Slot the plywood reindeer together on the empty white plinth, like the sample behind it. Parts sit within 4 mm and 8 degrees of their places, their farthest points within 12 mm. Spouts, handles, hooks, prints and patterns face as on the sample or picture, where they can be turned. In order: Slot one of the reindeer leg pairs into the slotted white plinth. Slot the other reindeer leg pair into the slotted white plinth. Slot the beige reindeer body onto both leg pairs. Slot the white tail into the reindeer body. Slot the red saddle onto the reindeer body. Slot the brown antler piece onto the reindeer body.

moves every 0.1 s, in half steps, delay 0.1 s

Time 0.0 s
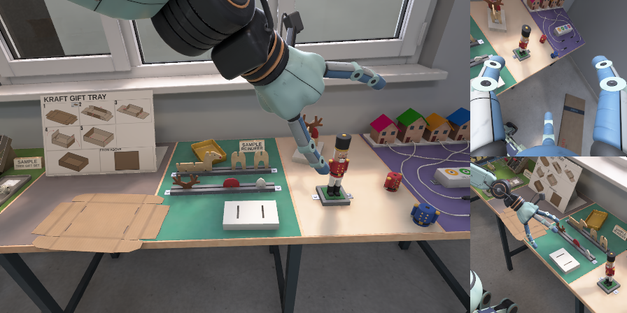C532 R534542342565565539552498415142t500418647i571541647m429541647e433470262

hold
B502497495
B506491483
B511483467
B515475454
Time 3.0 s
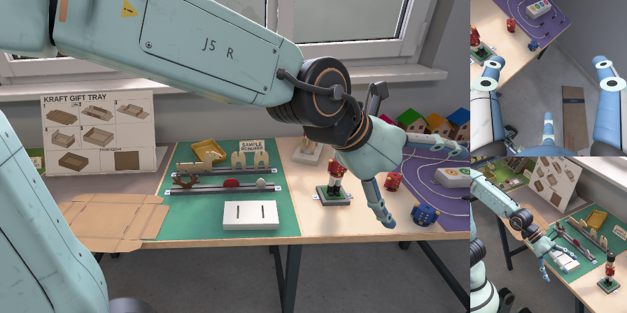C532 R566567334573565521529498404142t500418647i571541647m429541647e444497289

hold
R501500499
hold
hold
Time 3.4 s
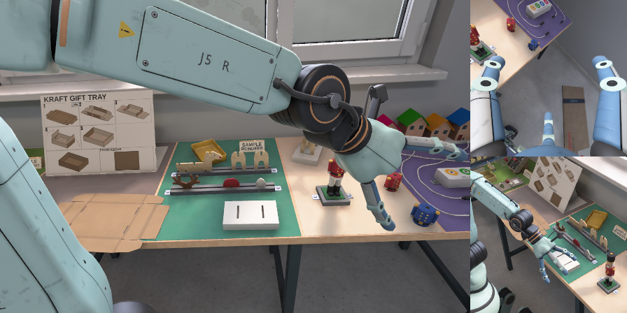C532 R566567334573565521529498404142t500418647i571541647m429541647e443498289

R496502504496492502500t500504500i496498500m504498500
R492504509490484499500t500512500i490494500m510494500
R487504515483474498500i490494500m510494500
R480506522476464497500t500510499i491495499m509495499
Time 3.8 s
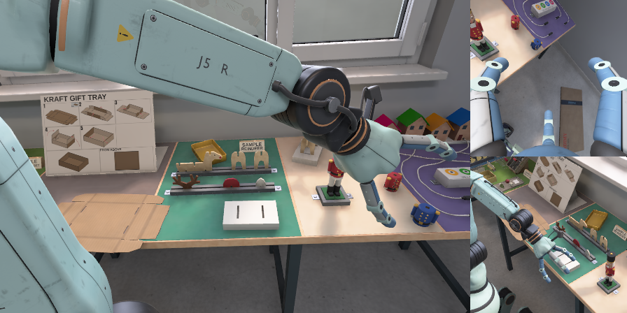C532 R564567336571566524540491409127t500428647i562536647m438536647e443498289

R480506522479466497500t500506500i491495500m509495500
R488504513490482499500t500505500i490495500m510495500
Rt500505500i490494500m510494500
Rt500507500i490494500m510494500
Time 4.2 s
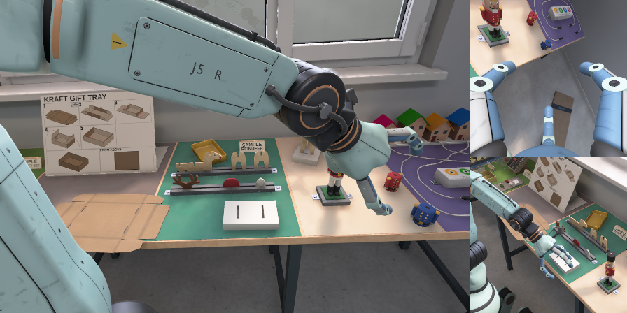C532 R561568339568568529553481417108t500435647i552530647m448530647e442498289

R500500500500500500500t500508500i490494500m510494500
Rt500508500i490494500m510494500
Rt500508500i490494500m510494500
Rt500508500i490494500m510494500
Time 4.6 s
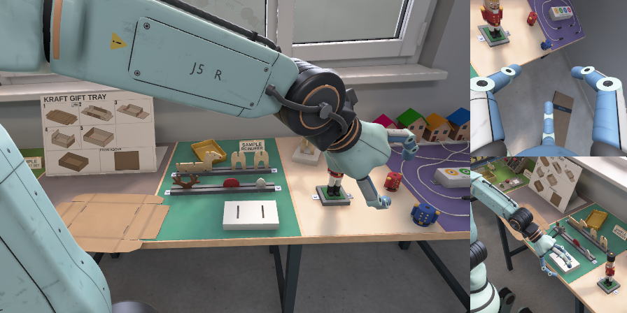C532 R561568339568568529553481418084t500444647i541523647m459523647e442498289

Rt500509500i496497500m504497500
Rt500511500i496498500m504498500
Rt500512500
Rt500506499i489494497m511494497
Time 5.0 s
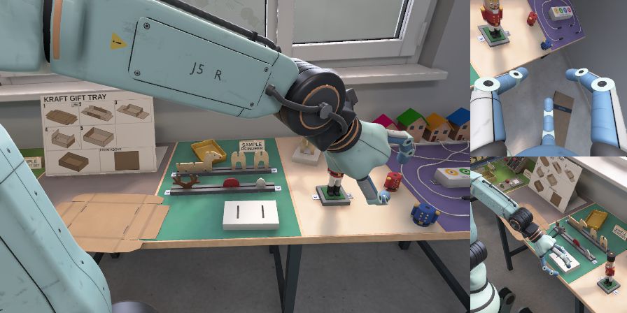C532 R561568339568568529553481417065t500456647i534519647m466519647e442498289

Rt500504500i499499500m501499500
R499502507497496500500t500511500i496498500m504498500
R495504520493490502500i497499501m502499501
R491508540486480504500t500505500i496498500m504498500
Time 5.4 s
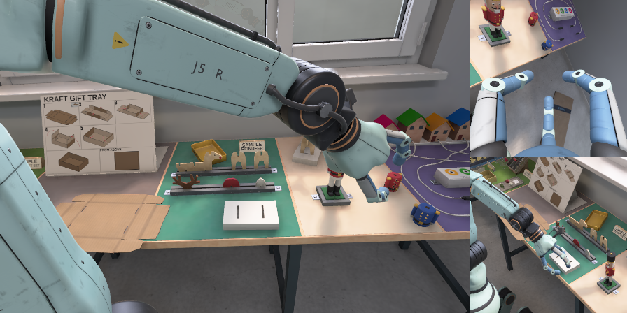C532 R561568340567568529555480419051t500467647i529517646m471517646e442498289

R485512562478466504500t500503500i496498500m504498500
R479514578472458504500t500508498i491495497m509495497
R472516585469452505500t500502500i499499500m502499500
R468518587468448503500
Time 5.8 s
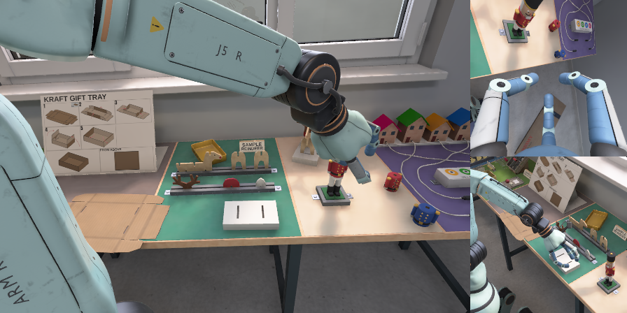C532 R557571355557576532575469441035t500475646i522513645m478513645e449497291

R462520587468448503500
R458520583468448503500
R455520580467446500500
R452518578469446499500
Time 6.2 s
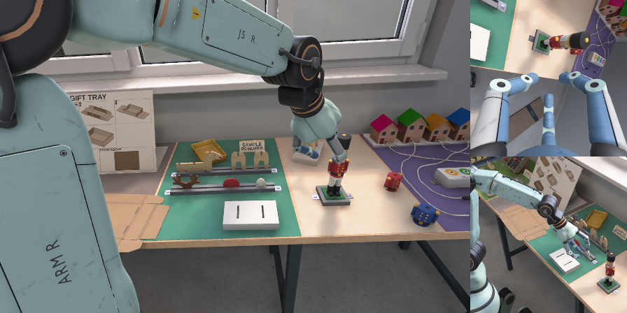C532 R547576374543585531591460484039t500473647i524514646m476514646e458497296

R448518577470448500500
R445520574469446499500
R443520570470446497500
R439518569470446497500
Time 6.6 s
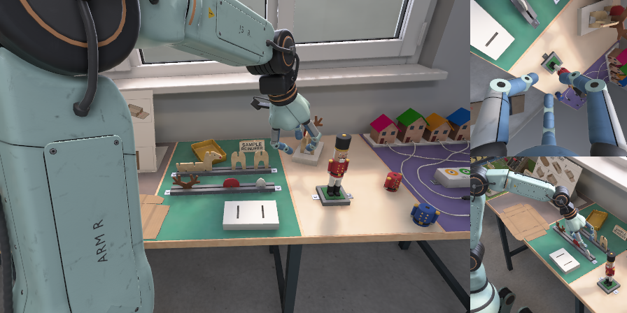C532 R535581390532591525586461531039t500472647i524514646m476514646e465499305

R436516566470446497500
R433518563470446497500
R430516558471446496500
R425516557473446494500
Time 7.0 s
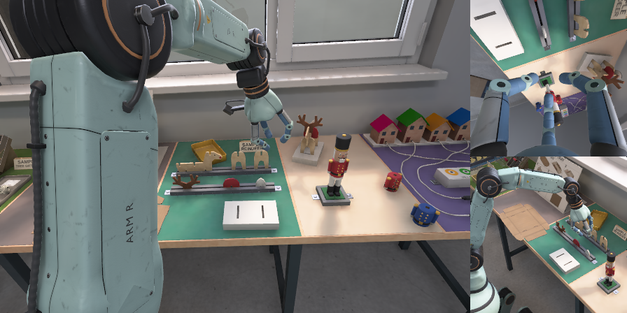C532 R520585404527595515564471572039t500472647i524514646m476514646e469503316

R421514555473448494500
R421514550473448494500
R423512544474450493500
R431510535478458494500
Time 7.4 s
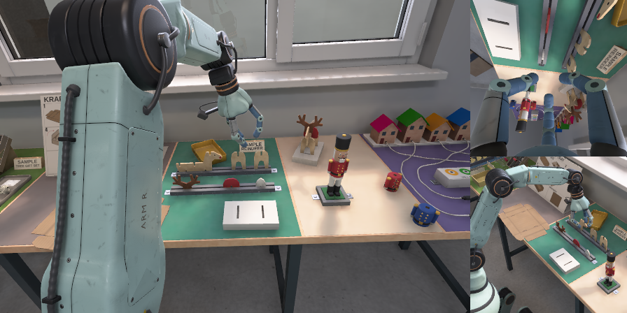C532 R500588416528596504523489597039t500472647i524514646m476514646e467511329

R441508527483466495500
R453504520487474496500
R470502513491484498500
R483502507493490499500
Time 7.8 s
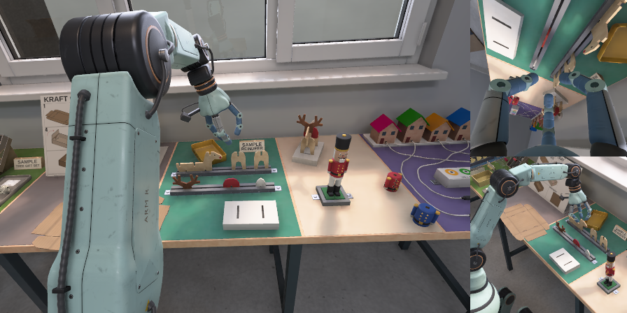C532 R490589421531595500502499600039t500472647i524514646m476514646e464515335

R495502503
hold
hold
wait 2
R505500510
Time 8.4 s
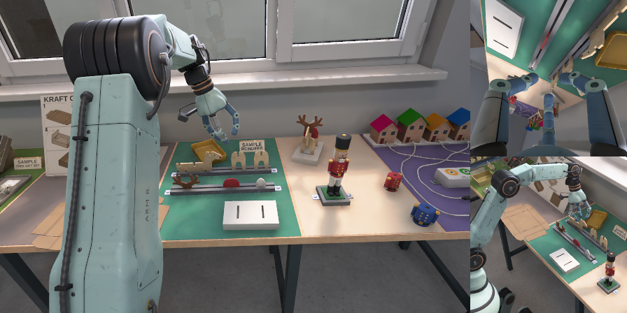C532 R489590421531595499500501600039t500472647i524514646m476514646e463516336

R510504522
R516524539501500501500
R523542550
R524554551501498501500
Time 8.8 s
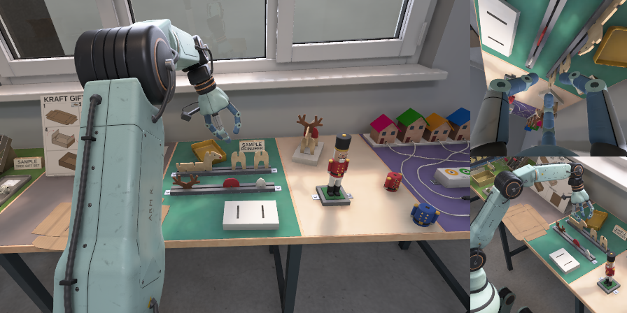C532 R492593427530595500501500600039t500472647i524514646m476514646e465522343

R520558547
R515552535
R510544522
R505532510
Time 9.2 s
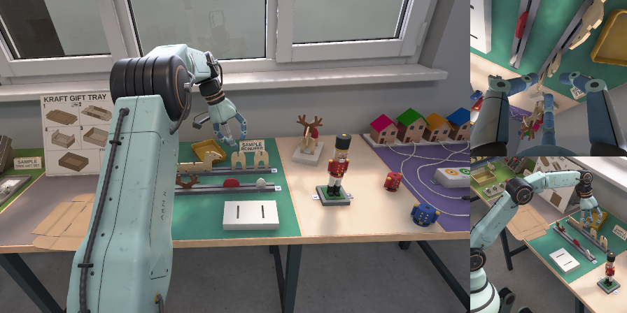C532 R495604436530595500500500600039t500472647i524514646m476514646e467530350

R502522504
R500510500
R500504500
hold
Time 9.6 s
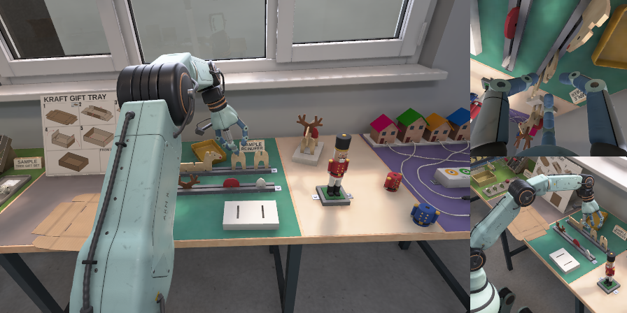C532 R496609437530595500500500600039t500472647i524514646m476514646e467532352

hold
hold
R503512500t500505500i496498500m504498500
R504526501
R504536501t500505500i496498500m504498500
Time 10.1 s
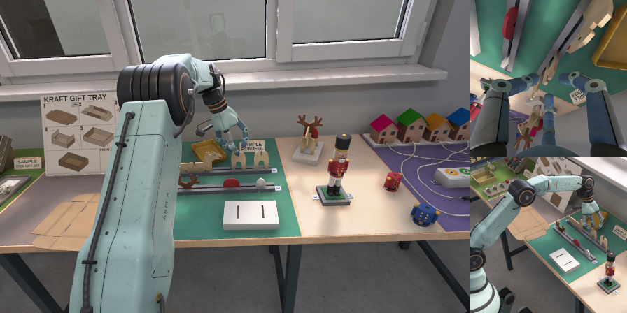C532 R496611437530595500500500600036t500475647i523513646m478513646e468533352

R503536500t500505500i496498500m504498500
R503530500t500505500i496498500m504498500
R501520501t500505500i496498500m504497500
R500510500t500505500i496498500m504497500
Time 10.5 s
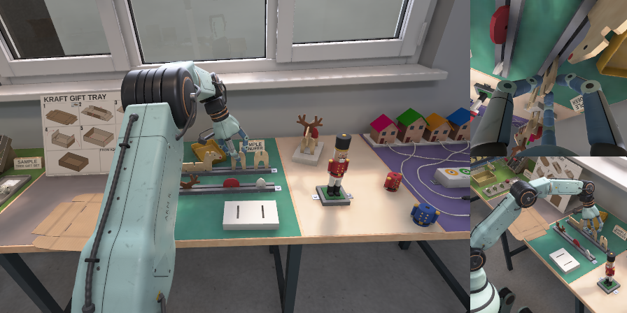C532 R497618437530595500500500600024t500481647i518511646m482511646e468535353

Rt500505500i496497500m504497500
Rt500505500i496497500m504498500
Rt500505500i496497500m504498500
Rt500505500i496498500m504498500
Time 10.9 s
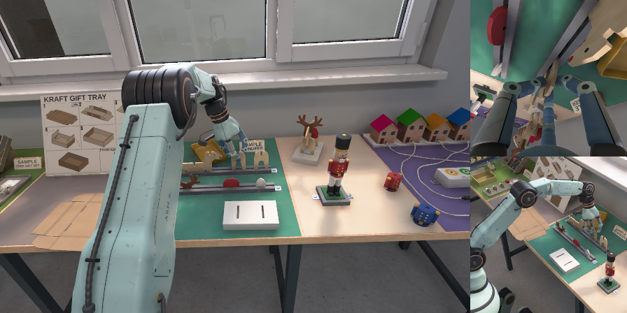C532 R497619437530595500500500600012t500488647i513508647m487508647e468535353

Rt500501500i496498500m504497500
Ri495497500m500499500
Rt500499499i495496499
Ri495496499m499500499
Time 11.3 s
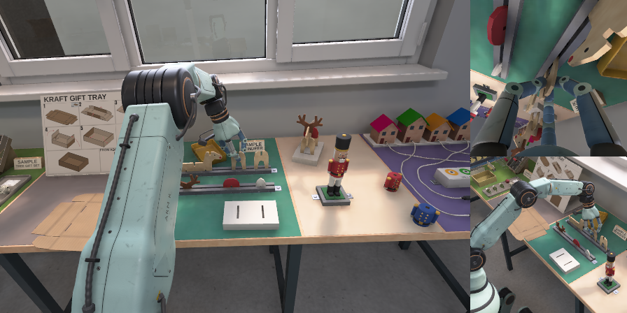C532 R497618437530595500500500600009t500488647i510507647m489507647e468535353

Rt500507497i494496496m507496496
Rt500518491i482489487m520489487
Rt500526484i473484476m529483477
Rt500527482i472481474m527482477
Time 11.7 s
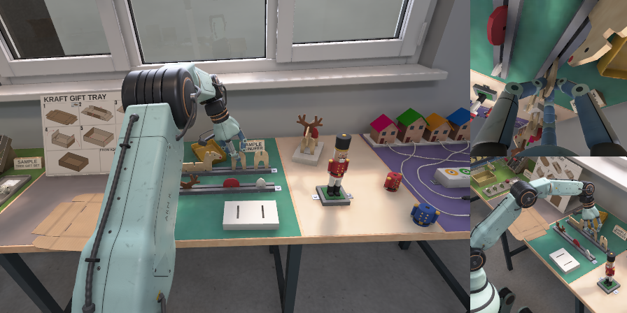C532 R497619437530595500500500600002t500490646i506505646m494506644e468535353

hold
R500498500
R500484500i474481475m524482478
R500468500
R501460496500492500500
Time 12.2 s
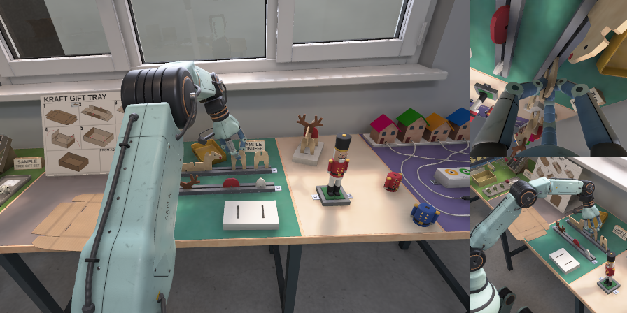C532 R497616437530595500500500600000t500490646i505505645m495505644e468535353

R502460489500482500500
R507462471500466500500
R513468453500450500500i474480475m524481478
R519474431500442500500
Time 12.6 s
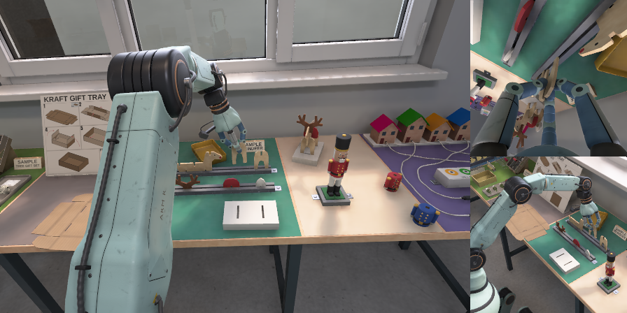C532 R498608433529595507480499598000t500490646i505505645m495505644e468527347

R525480415500440500500i472482474m526483476
R527486404500440500500
R530492395497438500500
R529498392497438500500
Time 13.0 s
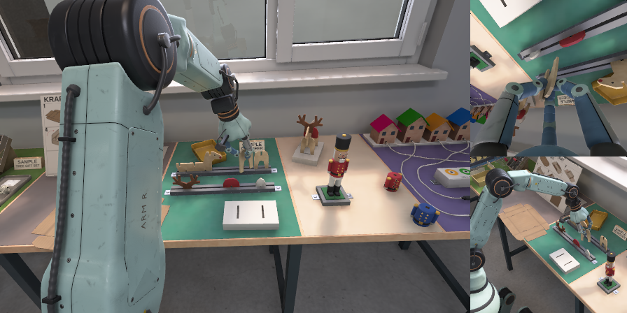C532 R505603411523595522434498575000t500490646i505505645m495505644e467506322

R529504392497438500500
R528510399497438500500
R526514411499438499500
R521516425499442499500
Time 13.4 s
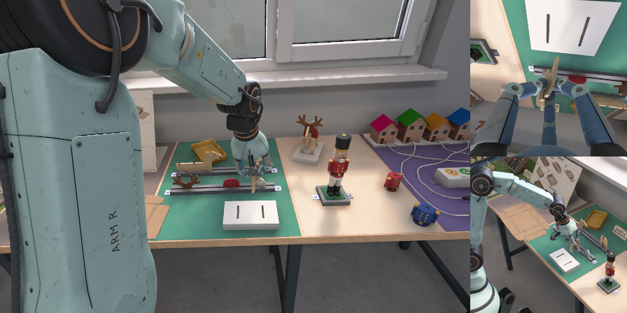C532 R510604391513595529410499543000t500490646i505505645m495505644e465500309

R515516444499448499500
R512516465499456499500
R507516480497466500500
R502520491497482500500
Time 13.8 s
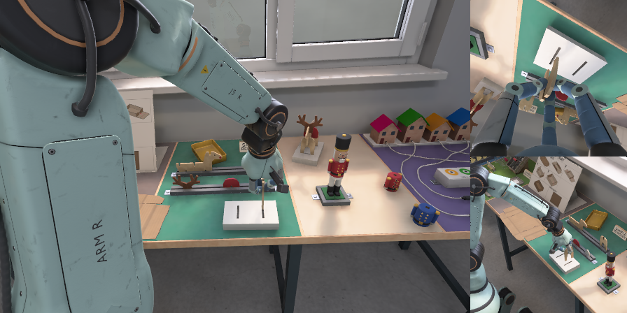C532 R514608380502595532400500506000t500490646i505505645m495505644e465499305

R501522496500494500500
R500514497500498500500
hold
R499500501
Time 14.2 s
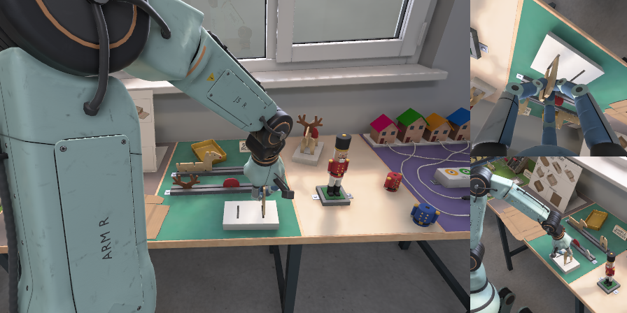C532 R514611379501595531400500503000t500490646i505505645m495505644e467500307

hold
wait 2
R500502500
R497504500501502499500
R496506502
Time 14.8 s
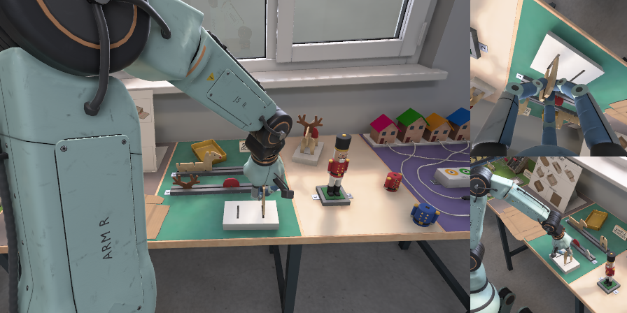C532 R514611380501595531400500503000t500490646i505505645m495505644e467500307

R499508501499502499500
R500510500
R500512500
R500512500
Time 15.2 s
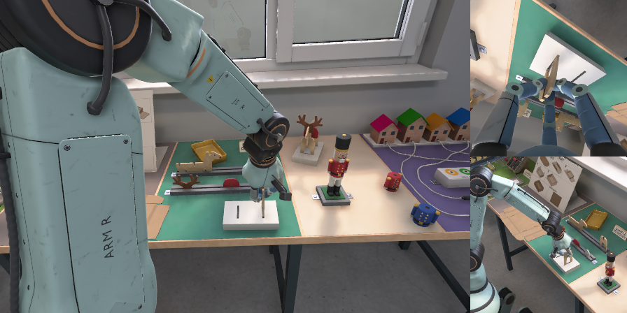C532 R513613380503595531400501505000t500490646i505505645m495505644e467500307

R500510500
R500514500t500525483
R500518500
R500500500
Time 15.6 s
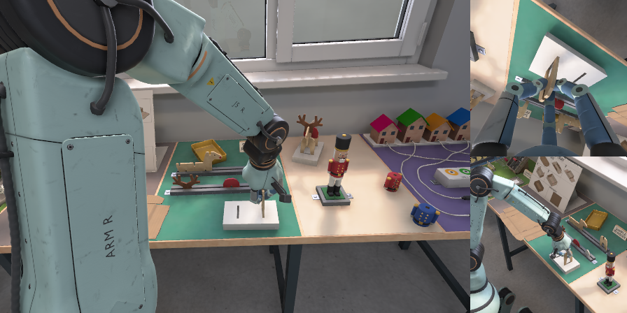C532 R514614380503595531400502505000t500491646i505505645m495505644e467500308

Ri473482475
hold
hold
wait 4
R500500497501500501500
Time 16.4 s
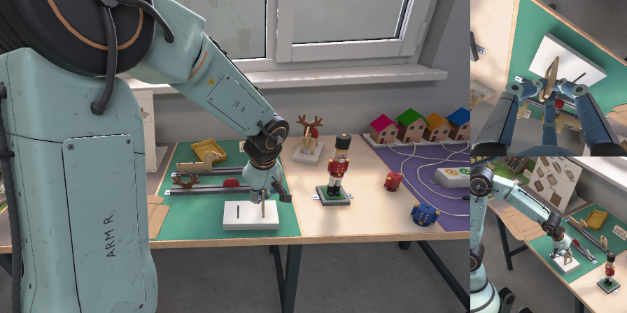C532 R514614380503595531400501505000t500491645i505505645m495505644e467500308

hold
R500502500
R500506500
R500508500
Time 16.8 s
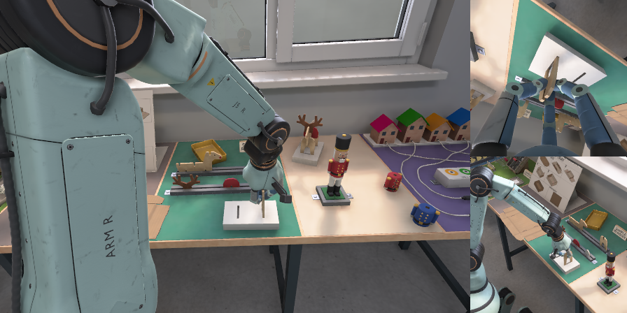C532 R514614380502595532400501505000t500491645i505505645m495505644e467500308

R500512500
R500516500
R500518500
R500522500
hold
